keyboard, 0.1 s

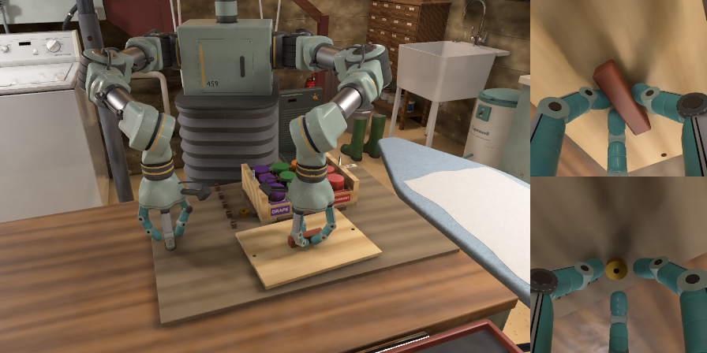R -209 498 665, 0 100 0, -67 0 -74, 34, tips 0 -25 147, 22 12 147, -22 13 146. L 85 505 665, 0 100 1, -38 -1 93, 18, tips 0 22 147, 11 -9 144, -12 -9 144. Base. Camera 549, 0 47 88, 100 1 0

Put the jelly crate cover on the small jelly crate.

L> r21 w1 x18
